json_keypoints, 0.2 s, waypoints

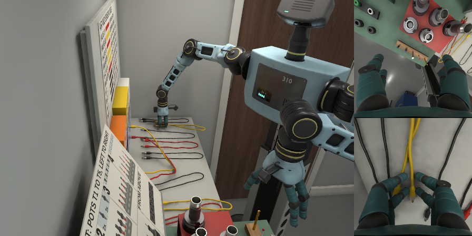R 168 -639 816, -3 0 -100, 48 87 -2, 13, tips 18 -18 130, 19 11 131, -19 12 131, -19 -15 132. L 471 272 1174, 0 0 -100, 0 -100 0, 112, tips 19 66 131, 19 -66 131, -19 -66 131, -19 66 131. Base. Camera 952 484 1646, -54 -68 -49, -80 60 5
{"right": {"points": [171.9, -638.6, 935.7, 160.0, -652.9, 816.0, 175.8, -624.3, 815.5], "thumb": [18.3, -17.8, 130.3], "index": [18.6, 11.1, 130.9], "middle": [-18.6, 11.9, 131.1], "ring": [-18.6, -14.9, 131.5]}, "left": {"points": [471.2, 272.8, 1294.4, 471.0, 206.6, 1174.6, 470.9, 338.3, 1174.2], "thumb": [18.6, 66.1, 131.0], "index": [18.6, -66.1, 131.0], "middle": [-18.6, -66.1, 131.0], "ring": [-18.6, 66.1, 131.0]}, "base": [0.0, 0.0, 0.000]}

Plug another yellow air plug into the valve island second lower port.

{"right": {"points": [171.5, -637.5, 928.8, 164.4, -644.4, 808.8, 174.0, -626.9, 808.9], "thumb": [18.3, -1.4, 124.6], "index": [18.6, -9.3, 120.0], "middle": [-18.6, -8.7, 119.6], "ring": [-18.6, 6.6, 120.1]}, "left": {"points": [471.2, 271.1, 1294.9, 471.1, 205.2, 1174.9, 471.1, 336.9, 1174.8]}, "base": [-0.1, 0.2, 0.001]}
